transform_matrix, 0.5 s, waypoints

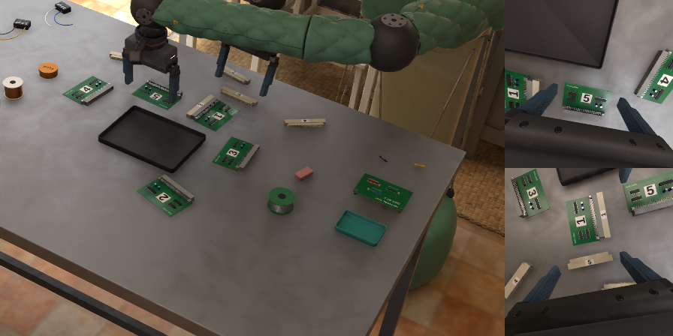R 640 -198 46, 37 1 -93, 4 -100 0, 110. L 790 -345 40, -2 0 -100, 5 -100 0, 110. Camera 2033 610 1153, -67 -36 -65, -54 83 10
right matrix: 0.928 0.037 0.372 0.640 0.035 -0.999 0.012 -0.198 0.372 0.002 -0.928 0.046; gripper: 0.110
left matrix: 0.999 0.051 -0.019 0.790 0.051 -0.999 0.002 -0.345 -0.019 -0.003 -1.000 0.040; gripper: 0.110

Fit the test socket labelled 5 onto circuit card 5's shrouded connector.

right matrix: 0.928 0.046 0.371 0.640 0.043 -0.999 0.016 -0.198 0.371 0.001 -0.929 0.017
left matrix: 0.999 0.051 -0.019 0.788 0.051 -0.999 0.002 -0.344 -0.019 -0.003 -1.000 0.013
